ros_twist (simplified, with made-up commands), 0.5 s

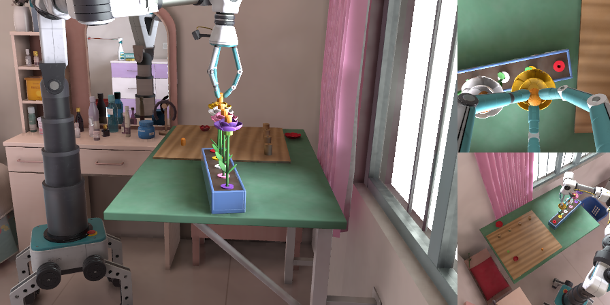R 478 -553 1049, -3 5 -100, 82 57 0, 12, tips 0 -12 199, 12 7 199, -10 6 199. Base. Camera 22 -1792 1253, 35 89 -28, 93 -36 2

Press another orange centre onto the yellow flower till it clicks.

twist: {linear: {x: -0.001, y: 0.001, z: -0.021}, angular: {x: 0.00, y: 0.00, z: 0.00}}
gripper: {position: 0.000}
thumb: {thumb_x: 0.000, thumb_y: 0.000, thumb_z: 0.000}
index: {index_x: 0.000, index_y: 0.000, index_z: 0.000}
middle: {middle_x: 0.000, middle_y: 0.000, middle_z: 0.000}
cmd_vel: {linear: {x: 0.000, y: 0.000}, angular: {z: 0.000}}
